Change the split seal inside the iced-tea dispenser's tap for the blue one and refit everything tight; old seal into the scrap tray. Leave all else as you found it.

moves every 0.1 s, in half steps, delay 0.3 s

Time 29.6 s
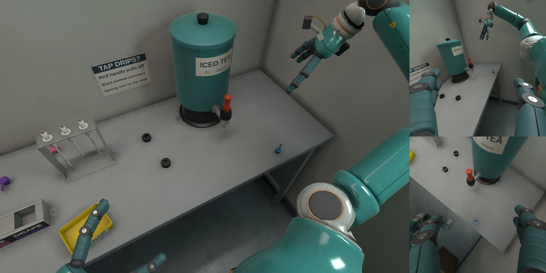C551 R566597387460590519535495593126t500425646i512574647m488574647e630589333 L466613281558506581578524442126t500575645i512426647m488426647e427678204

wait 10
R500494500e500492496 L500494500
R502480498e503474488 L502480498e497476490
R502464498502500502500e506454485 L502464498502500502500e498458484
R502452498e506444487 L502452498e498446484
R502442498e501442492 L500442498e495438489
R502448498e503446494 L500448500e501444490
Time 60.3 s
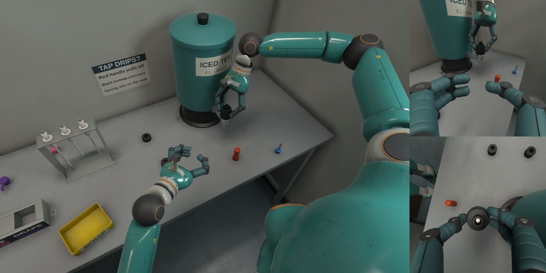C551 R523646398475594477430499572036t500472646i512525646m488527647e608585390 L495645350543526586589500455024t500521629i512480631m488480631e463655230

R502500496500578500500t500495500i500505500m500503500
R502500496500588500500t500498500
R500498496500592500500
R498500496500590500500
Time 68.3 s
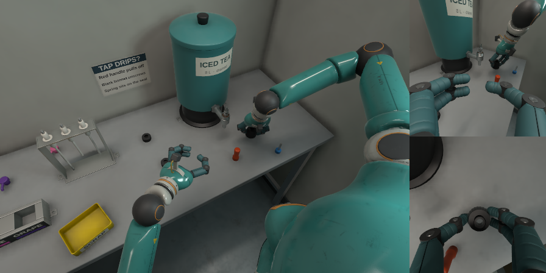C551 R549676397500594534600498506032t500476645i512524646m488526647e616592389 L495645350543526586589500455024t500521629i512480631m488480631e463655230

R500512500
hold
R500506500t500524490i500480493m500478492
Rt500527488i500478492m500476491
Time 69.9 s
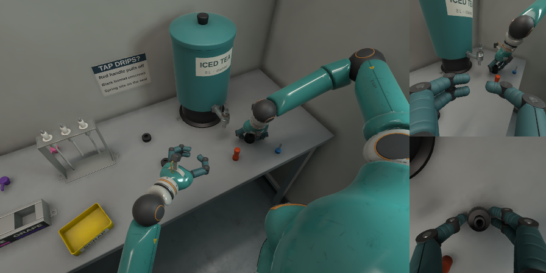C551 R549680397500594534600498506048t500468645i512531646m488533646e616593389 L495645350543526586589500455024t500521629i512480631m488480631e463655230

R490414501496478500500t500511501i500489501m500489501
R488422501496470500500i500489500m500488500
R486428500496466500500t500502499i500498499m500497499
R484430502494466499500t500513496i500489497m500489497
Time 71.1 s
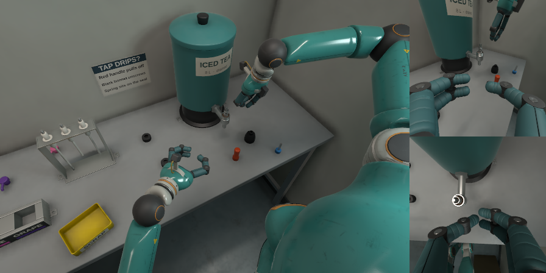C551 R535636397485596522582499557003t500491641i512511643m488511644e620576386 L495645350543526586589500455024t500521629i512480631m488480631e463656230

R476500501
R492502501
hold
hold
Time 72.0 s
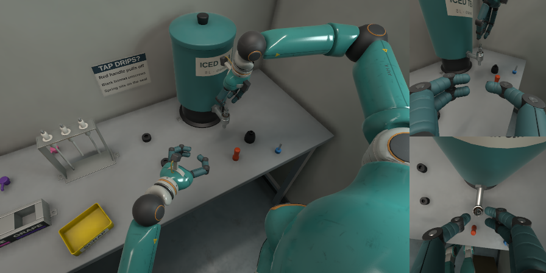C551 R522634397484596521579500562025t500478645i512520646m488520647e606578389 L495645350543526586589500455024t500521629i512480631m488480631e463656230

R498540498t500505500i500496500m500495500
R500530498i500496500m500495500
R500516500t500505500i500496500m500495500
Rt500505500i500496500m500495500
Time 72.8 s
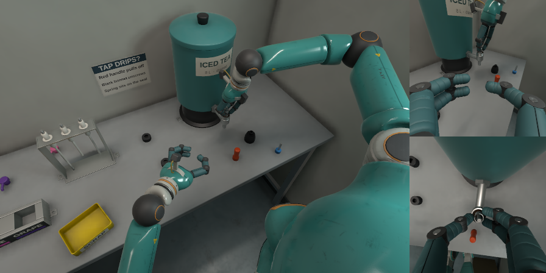C551 R522646397483596520578501562011t500486645i512515646m488513647e606583390 L495645350543526586589500455024t500521629i512480631m488480631e463656230

Rt500505498i500498499m500496498
Rt500509496i500497498m500494498
Rt500508497
hold
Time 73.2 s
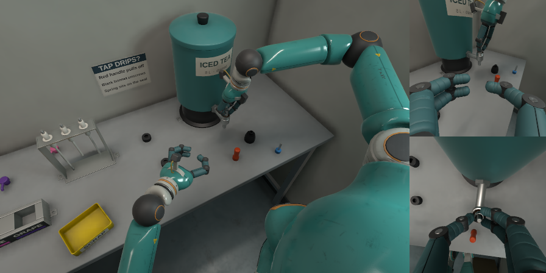C551 R522646397483596520578501562010t500486646i512512647m488513647e606583390 L495645350543526586589500455024t500521629i512480631m488480631e463656230

R500496500t500505498 L502500502
R500478500 L512500519502500498500
R500454500 L525500543506500497500
R502438500 L540502569509500495500
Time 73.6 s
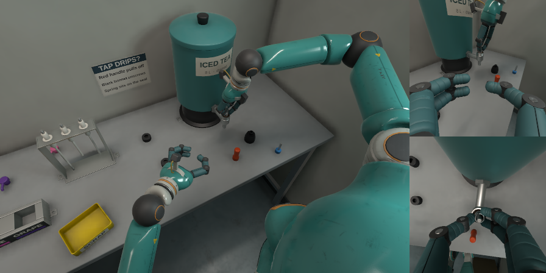C551 R522646397483596520578501562007t500488645i512513646m488512646e606583390 L495645350543526586589500455024t500521629i512480631m488480631e463656230

R504434502500504500500 L552504590511500495500
R515448508502514500500e511472493 L561502604513500493500
R527466513504524500500 L564502606513500493500
R544484519504536500500 L561504600511500493500
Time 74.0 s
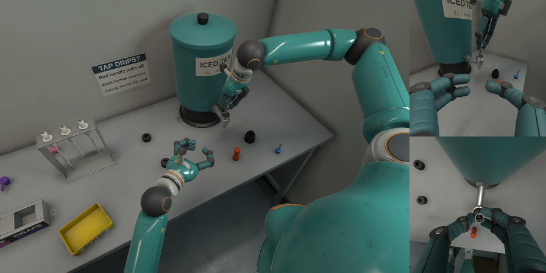C551 R523635397483596520578501562007t500488645i512513646m488512646e607579389 L501645361544520587589500455024t500521629i512480631m488480631e469658242

R556496524504548500500 L554504591511500495500
R561500527506554501500 L540502569508498497500e542490559
R563502527506554501500 L525500545504498496500e532494538
R561502527506552501500 L510500521
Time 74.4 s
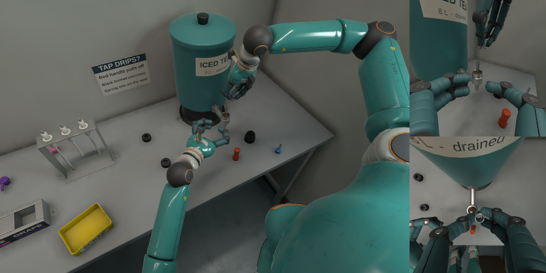C551 R528629400487596525588500548007t500488645i512513646m488512646e611575388 L513645381545511588589499455024t500521629i512480631m488480631e477657257

R556500524506548501500
R544502519504538500500 L500502500
R531500514504526500500
R515500508502514500500
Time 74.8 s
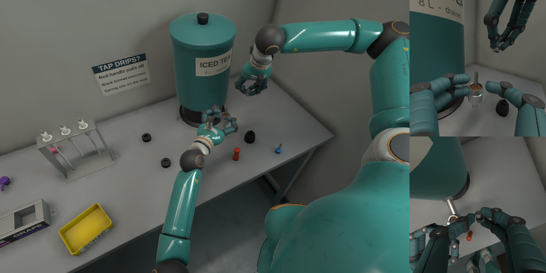C551 R544629407498595533600500505007t500488645i512513646m488512646e620574386 L519645392545507589589499455024t500521629i512480631m488480631e483654267

hold
hold
hold
L506500515
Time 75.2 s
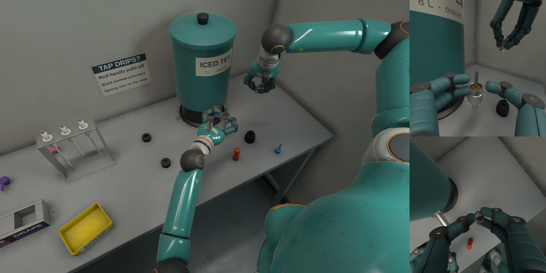C551 R549629409503594534599501488007t500488645i512513646m488512646e622574385 L519645392545507589589499455024t500521629i512480631m488480631e483654267

L512502532502502500500t500495500i500504500m500504500
L514502536t500494500i500505500m500505500
L513504530i500505500m500505500
L506502517t500497500i500505500m500505500
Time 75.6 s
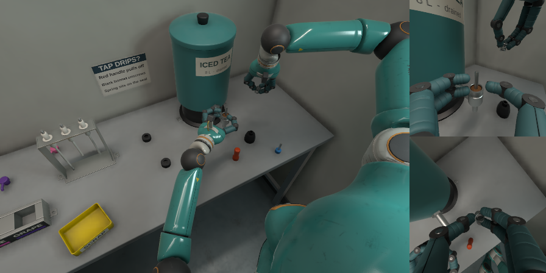C551 R549629409504594534599500488007t500488645i512513646m488512646e622574385 L520645394545506589589499455024t500521629i512480631m488480631e484654268

Lt500498500i500505500m500505500
Lt500498500i500505500m500505500
Ri500495498 L500500500t500497500i500505500m500505500
Lt500497500i500505500m500505500
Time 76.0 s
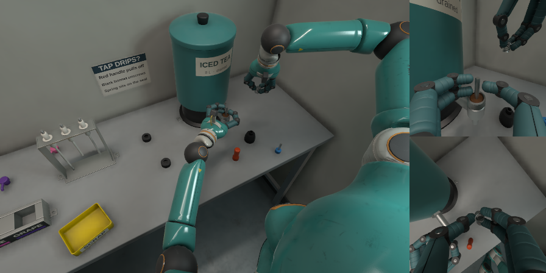C551 R549629409504594534599500488007t500488645i512513646m488512646e621574385 L522646399545506589589499455012t500515629i512486631m488486631e487651273

Lt500496500i500501500m500505500
Lt500501500m500501500
Lt500499498i500502498m500502498
Lt500497497i500505497m500504497
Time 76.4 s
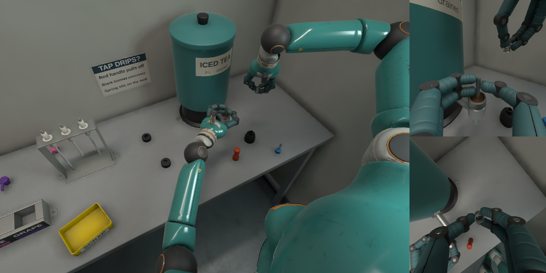C551 R549629409504594534599500488007t500488645i512512646m488512646e621574385 L522646399545506589589499455005t500512630i512490631m488491632e487651273

Lt500494496i500506497m500505496
L500498500t500493496i500506497m500507496
L500492500t500488493i500510495m500511494
L500484500t500484489i500514492m500514491
L500474500m500514491
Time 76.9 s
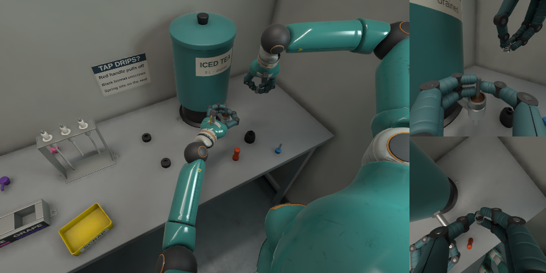C551 R549629409504594534599500488007t500488645i512512646m488512646e622574385 L522646399545506589589499455003t500512628i512491630m488491630e487651274

L498466498t500484489i500515491m500515491
L496458496
L491452491498498502500
L476470481494496501500
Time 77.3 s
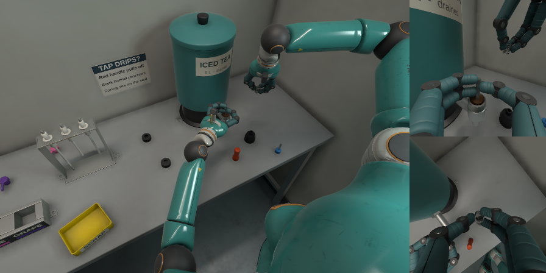C551 R549629409504594534599500488007t500488645i512512646m488512646e622574385 L522644399545506589589499455001t500510628i512492630m488492630e486650274

L457494467492492501500
L435510448488490501500e475528451
L419514434486488502500
L410520425484486502500
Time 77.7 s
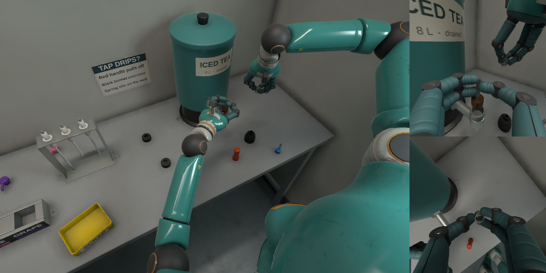C551 R549629409504594534599500488007t500488645i512512646m488512646e622574385 L520635397544508589590499456000t500510628i512492630m488493630e482648273

L406520423484484502500
L404520423481484504500
L404520423481486504500e460504427
L404520421484486502500
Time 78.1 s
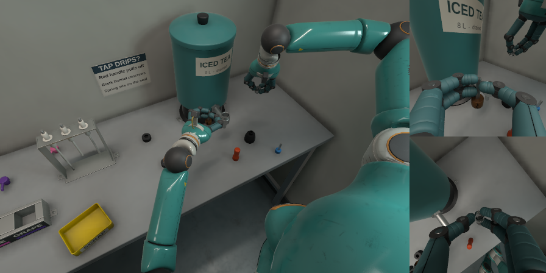C551 R549629409504594534599500488007t500488645i512512646m488512646e622574385 L503638383536517592593496464000t500510628i512492630m488493630e475654260

L404520421484486502500
L404520423481484504500
L404520423481484504500
L404520423484484502500e472484430
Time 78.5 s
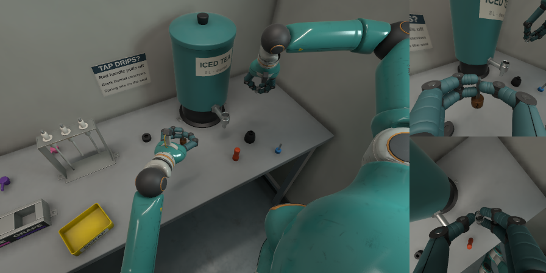C551 R549629409503594534599501489007t500488645i512512646m488512646e622574385 L482643366525530592597495476000t500510628i512492630m488493630e466655244

L404520421482486502500e475482433
L404520421481486504500
R500498500 L404520423483484504500
L404522423482484502500
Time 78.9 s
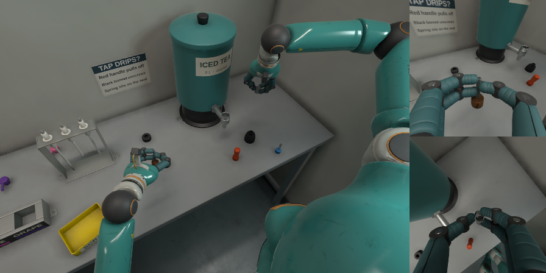C551 R549629409504594534599500488007t500488645i512512646m488512646e622574385 L461647349513542590599495488000t500510628i512492630m488493630e458651228

L404522423482484502500
L406526423481486504500e490474449
L408532425483486504500
L419540432486486502500
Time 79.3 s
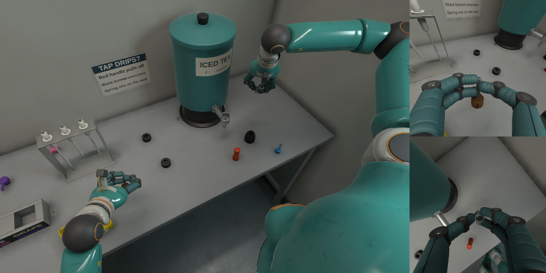C551 R549629409504594534599500489007t500488645i512512646m488512646e622574385 L440652331502554584600496500000t500510628i512492630m488493630e453645214

L434546444488488503500
L457544467492494501500
L481538486496498502500
L496524496
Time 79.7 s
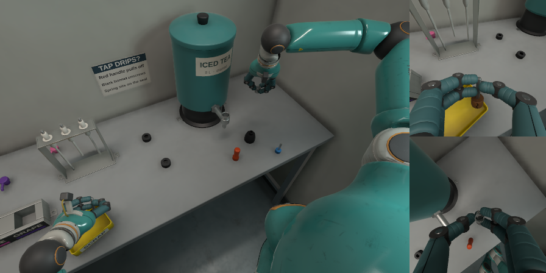C551 R549629409503594534599501488007t500488645i512512646m488512646e622574385 L421659315493564576599499511000t500510628i512492630m488493630e452640203

hold
L500500500500498500500
hold
hold
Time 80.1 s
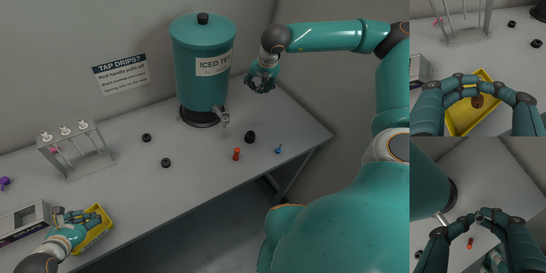C551 R549629409504594534599500488007t500488645i512512646m488512646e622574385 L415667310490567574599500514000t500510628i512492630m488493630e453641201

hold
L496514496
L493528491
L495538491
L498538496500502500500
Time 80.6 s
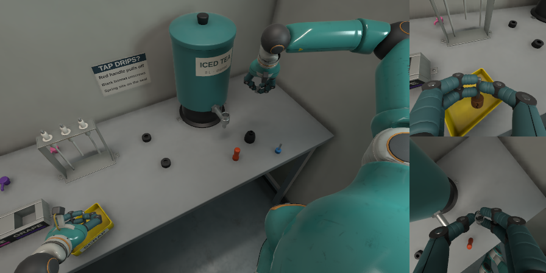C551 R549629409504594534599500488007t500488645i512512646m488512646e622574385 L415667310489567574599500514000t500510628i512492630m488493630e453641201

L500530500
L500520500
L500512500
L500510500
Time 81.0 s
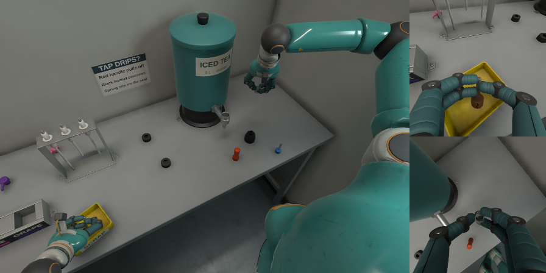C551 R549629409504594534599500488007t500488645i512512646m488512646e622574385 L414675309490567574599500514000t500510628i512492630m488493630e455644200

L500506500
hold
hold
L500504500
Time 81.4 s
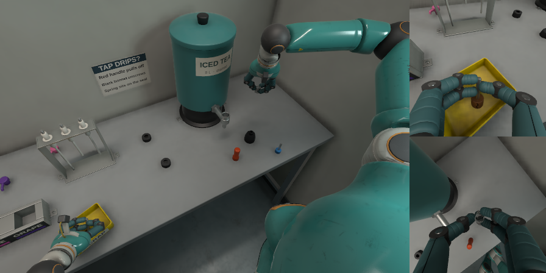C551 R549629409504594534599500488007t500488645i512512646m488512646e622574385 L414678309490567574599500514000t500510628i512492630m488493630e455644201

L500508500500498500500
hold
hold
hold
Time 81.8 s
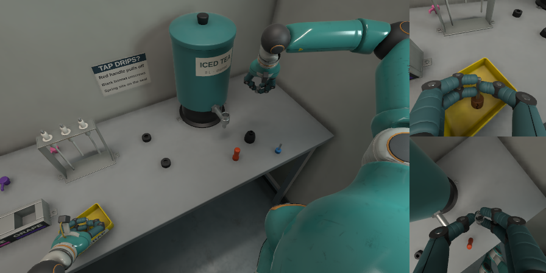C551 R549629409504594534599500488007t500488645i512512646m488512646e622574385 L414678309490567574599500514001t500510628i512492630m488492630e455645201

L500504498t500492495i500508495m500508495
L500502500t500499500i500501500m500501500
Lt500501500i500499500m500499500
Lt500502500i500497500m500498500
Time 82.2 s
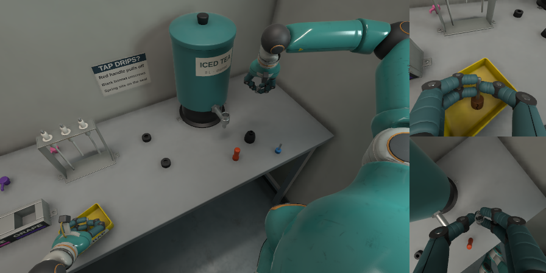C551 R549629409504594534599500488007t500488645i512512646m488512646e622574385 L414678309489567574599500515001t500510628i512492630m488492630e455645201

L500500500t500503499i500496499m500496499
L500496500t500506500i500493499m500493500e504506500
L500474500t500506500m500492500
L500452500t500503501i500496500m500495501
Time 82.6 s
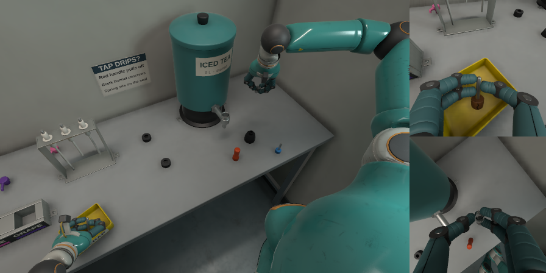C551 R549629409504594534599500488007t500488645i512512646m488512646e621574385 L414678309489567573599500515006t500513628i512490631m488490630e455645201

L502432502t500505501i500494501m500494501
L513430506502502500500m500496500
L536444516504504498500i500496500
L563466529506508499500t500501500
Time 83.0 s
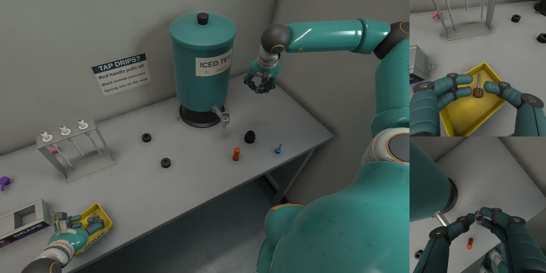C551 R549629409504594534599500488007t500488645i512512646m488512646e622574385 L414669309489567574599500515018t500518629i512484630m488483631e453642200

L590484540508512497500
L607494548512516497500e520536518
L617500552512518497500e525544525
L619500552513518495500
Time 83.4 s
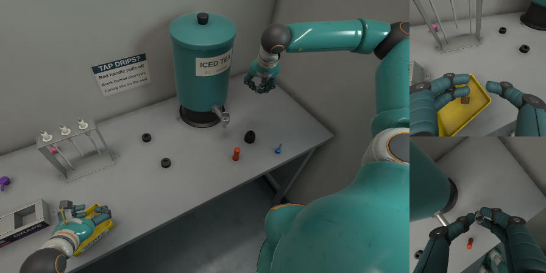C551 R549629409504594534599500488007t500488645i512512646m488512646e622574385 L424661314493564576599499510024t500521629i512480630m488480630e452641201

L617500552513516495500
L617500552513516495500
L617498552512518497500
L617498552512518497500
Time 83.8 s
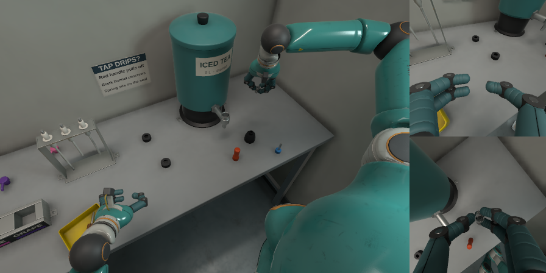C551 R549629409504594534599500488007t500488645i512512646m488512646e621574385 L452660326506556582600496496025t500521629i512480630m488480630e458651208

L619500552513516495500e542542551
L619500552513516495500e548542554
L617500552512518497500e546534556
L617500552512518497500
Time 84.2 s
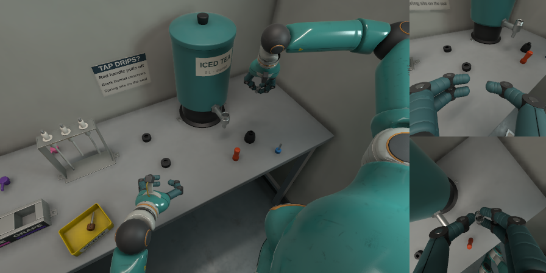C551 R549629409504594534599500488007t500488645i512512646m488512646e621574385 L475660336516550585599495485025t500521629i512480630m488480630e463656215

L617500552512516497500
L617500552512516497500
L617500552513516495500
L617500552513518495500
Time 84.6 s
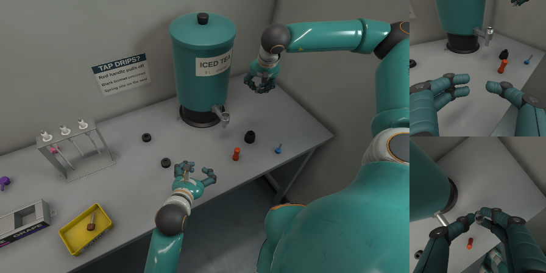C551 R549629409504594534599500488007t500488645i512512646m488512646e621574385 L504660349529540587595495471025t500521629i512480630m488480630e476666231

L617500552512518497500
L617500552512516497500e557506561
L619500552512516497500e560500559
L619500550512518497500e553492562
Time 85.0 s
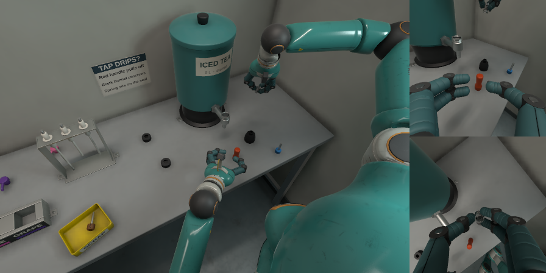C551 R549629409504594534599500488007t500488645i512512646m488512646e621574385 L530660361541531586591495458025t500521629i512480630m488480630e486668244

L617498552512518497500
L613504549511516495500
L602508544510514497500
L584518536508512497500
